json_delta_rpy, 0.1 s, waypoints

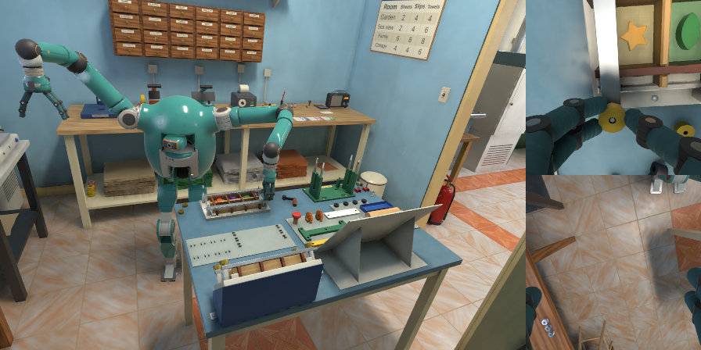R 373 -481 408, 0 0 -100, 0 100 0, 126, tips 0 -75 146, 12 74 147, -12 74 147. L 454 420 76, 1 0 -100, -100 -9 -1, 16, tips 0 18 145, 12 -14 146, -12 -17 147. Base. Camera 1650 128 805, -87 19 -45, 17 98 9

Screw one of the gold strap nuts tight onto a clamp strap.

{"right": {"position": {"x": -0.3, "y": -0.3, "z": 0.3}}, "left": {"position": {"x": -1.3, "y": -0.5, "z": 0.0}, "rotation": {"roll": 0.0, "pitch": 0.0, "yaw": -17.0}, "grip": 0.15, "thumb": {"thumb_x": 0.0, "thumb_y": 2.0, "thumb_z": 0.0}, "index": {"index_x": 0.0, "index_y": -2.0, "index_z": 0.0}, "middle": {"middle_x": 0.0, "middle_y": -2.0, "middle_z": 0.0}}, "base": {"forward": 0.1, "left": 0.0, "turn_left": 0.0}}
